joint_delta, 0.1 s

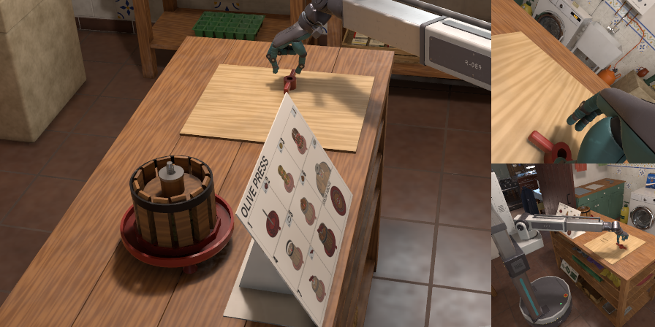R joints 42 84 261 29 -59 -53, 706 -479 75, 0 0 -100, 100 2 0, 47, tips 15 17 122, 24 78 123, 6 79 123, -9 31 78, -18 32 70. Torso joints 712. Base. Camera 286 1400 1137, 23 -78 -58, -97 -25 -5

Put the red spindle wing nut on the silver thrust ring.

R505499504501501495501t500500500i500500500m500500500r500500499l501500500 B500500500
